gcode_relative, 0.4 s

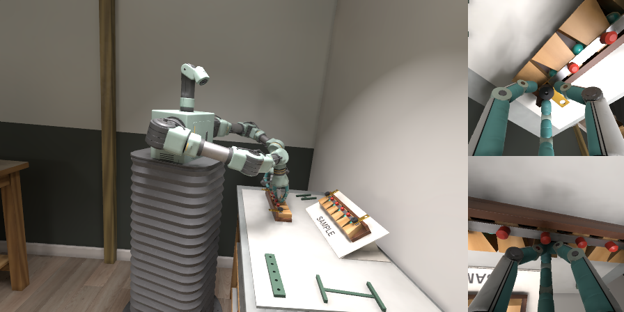R 460 258 61, 13 15 -98, -4 99 15, 0, tips 0 -5 145, 4 4 146, -5 3 146. L 380 409 72, 0 0 -100, 9 -100 0, 32, tips 0 24 147, 21 -13 147, -21 -12 147. Base. Camera 613 -1028 547, -31 93 -21, 94 34 9

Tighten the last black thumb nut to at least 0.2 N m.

T1 G91 G1 X0.0 Y0.0 Z0.0 A0.0 B0.0 C0.0 S42.2
T2 G91 G1 X0.2 Y0.2 Z-0.3 A-0.2 B-0.2 C50.9 S32.5
